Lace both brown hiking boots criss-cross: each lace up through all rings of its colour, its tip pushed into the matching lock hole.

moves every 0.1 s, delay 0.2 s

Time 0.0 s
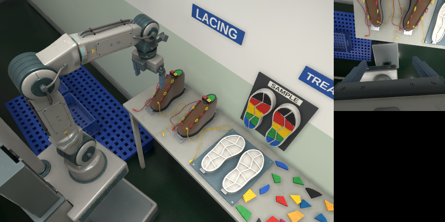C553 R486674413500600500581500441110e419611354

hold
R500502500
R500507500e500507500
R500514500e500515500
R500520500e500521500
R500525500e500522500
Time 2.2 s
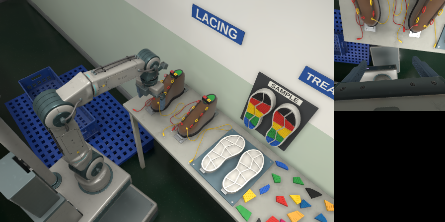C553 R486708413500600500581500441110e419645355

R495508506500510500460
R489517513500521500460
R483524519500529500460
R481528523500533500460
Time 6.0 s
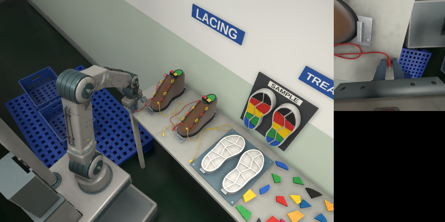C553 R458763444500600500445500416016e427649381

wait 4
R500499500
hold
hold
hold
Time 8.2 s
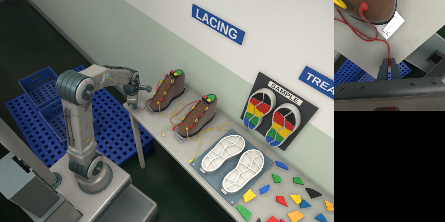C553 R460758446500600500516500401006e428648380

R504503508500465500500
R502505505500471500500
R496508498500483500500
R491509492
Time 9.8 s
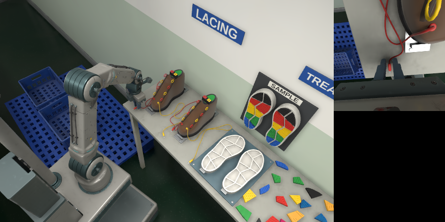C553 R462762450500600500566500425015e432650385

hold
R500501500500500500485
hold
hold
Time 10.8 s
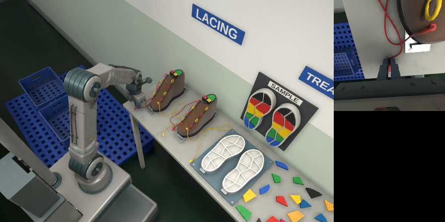C553 R462761450501600500565500424006e431650384

R501441496494514498500
R501435495495513497500
R500434493497510495500
R501434491501507493500
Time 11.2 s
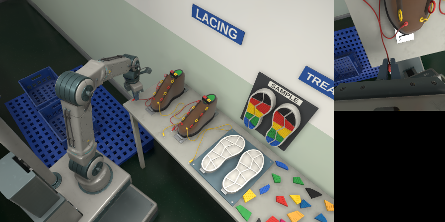C553 R462737449504600493551492414006e426647376

R502435490504504491500
R505436488506502490500
R506436486507501489500
R508437483507500489500
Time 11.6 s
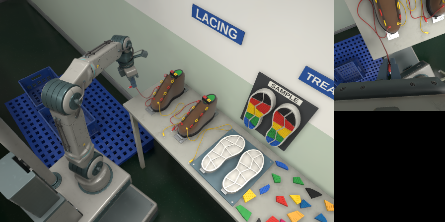C553 R463709445515599497543491410006e420645364

R509438482507500489500
R510439481508500489500
R510439480508501489500
R511439479508501489500
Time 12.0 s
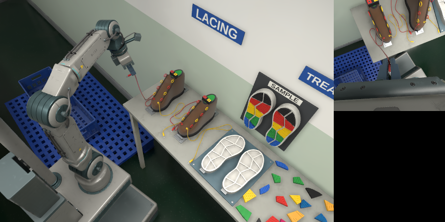C553 R466682437531595508542494409006e414645352

R512439479508500489500
R512439479508500489500
R512439478508501489500
R512440479509501489500
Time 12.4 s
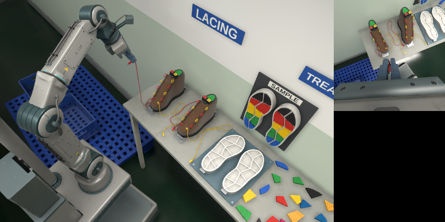C553 R471656428546587519541498409006e410646346

R512440479509500489500
R512439479509500489500
R512439479509500489500
R512439479509500489500
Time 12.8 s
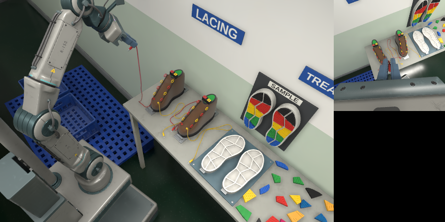C553 R476629419559575529541503409006e410646345

R513440480509500489500
R514444481509500489500
R516451484508500491500
R526469490507502494500
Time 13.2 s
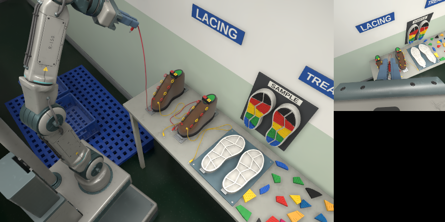C553 R481604410570560538542508409006e414645351

R540488497505504497500
R553502501505505498500
R562508502506506498500
R565512502506506498500
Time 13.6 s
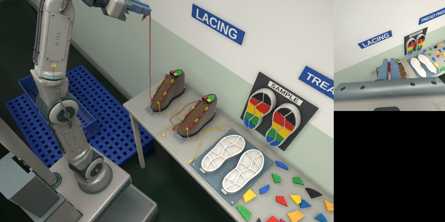C553 R496596407575553539538514409006e422645359

R563515503506506499500
R551526505507506502500
R536539506508507506500
R515551507510508510500
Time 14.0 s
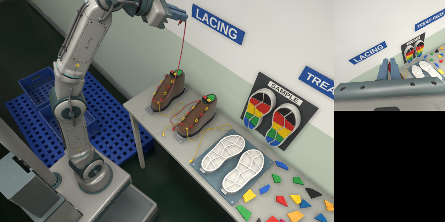C553 R522604407579549537530522407006e427645362

R500562509512509514500
R492566510512509516500
R490566509511510517500
R491566510511511517500
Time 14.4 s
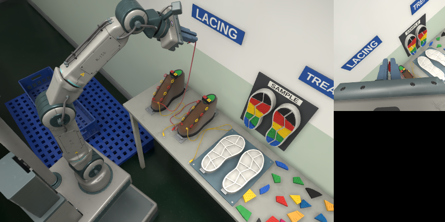C553 R525628410574556536512541410006e417645352

R490565510511511516500
R490564510510511516500
R489564510510512516500
R489564510509513516500
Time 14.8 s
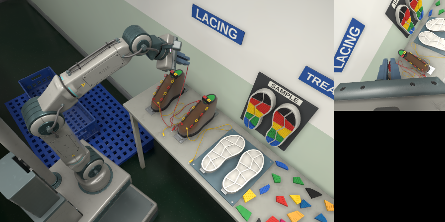C553 R521656414566567535486556418006e412645347

R489564510509513516500
R489564510508513516500
R489564510508513515500
R489564510507514515500
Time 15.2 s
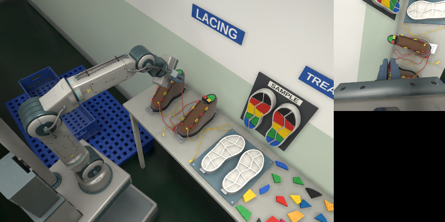C553 R516684419556576533458560432006e411645348

R489564510507514515500
R489563510507514514500
R489563510508514512500
R489563511509513510500
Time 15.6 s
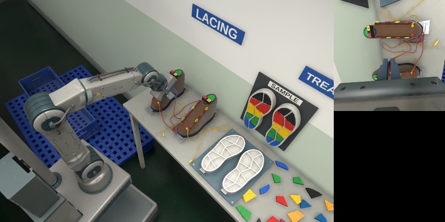C553 R511711423545584531433555450006e414645353

R488561513510511507500
R486550517509507503500
R485537521508503499500
R485524523505500497500
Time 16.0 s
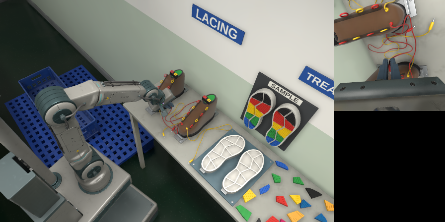C553 R506737429542584535421553469006e420645359

R486516521503499497500
R491508513
R497503504
hold
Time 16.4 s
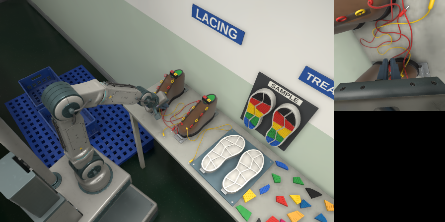C553 R501745437545580540423557472006e423645363

hold
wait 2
R501499500
hold
hold
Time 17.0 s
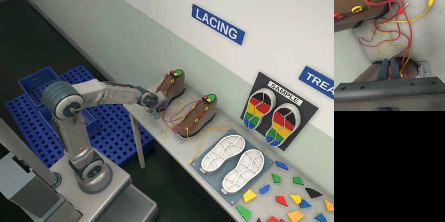C553 R501744437545580540423557472006e423645363

R500500499
hold
R500500500
R498500501502503501500
R496500502503505502500
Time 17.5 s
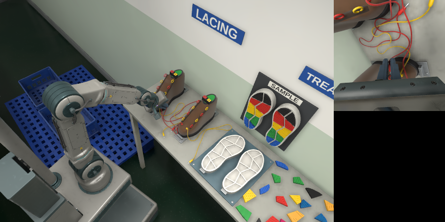C553 R501744437545580540423557472006e423645363

R495500502503505502500
R496500503501503502500
R497499504
R497499505500500500500
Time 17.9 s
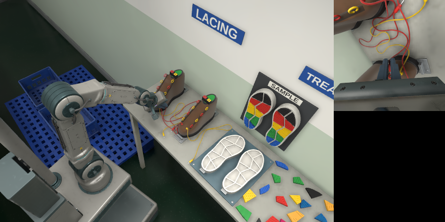C553 R500744438545580540420556479006e423645363

R497499505
R497499505
R497499506
R497499506
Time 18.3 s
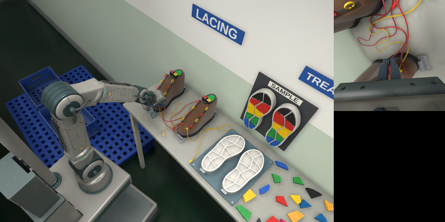C553 R498744440545580540420556479006e423645363

R497500505
R498500504
R499500503
hold
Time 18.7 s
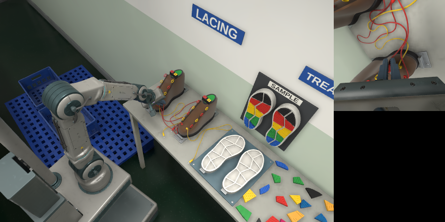C553 R497744442545580540420556479006e423645364

hold
R500500500500500500514
hold
hold
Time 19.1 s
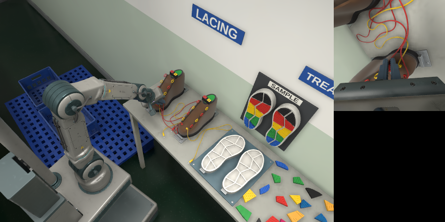C553 R497744443545580540420556479006e423645364

hold
R500499499
R496494498
R492488497499499499500
R489488505493486493500
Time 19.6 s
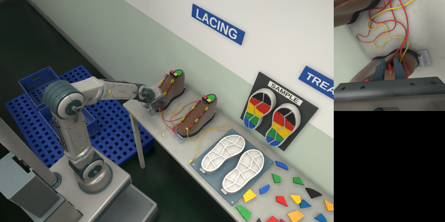C553 R497743442545580540420556479020e422645363

R487493516484472486496
R493502519486475487500
R502509512493489494500
R505510505
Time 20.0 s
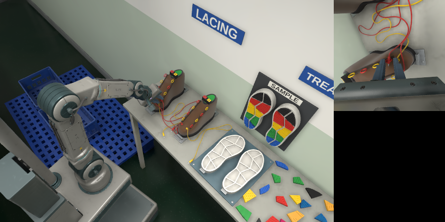C553 R492739446545580540436560452016e421645363

R504506502500500500500
hold
R501501500501500500484
R501501500
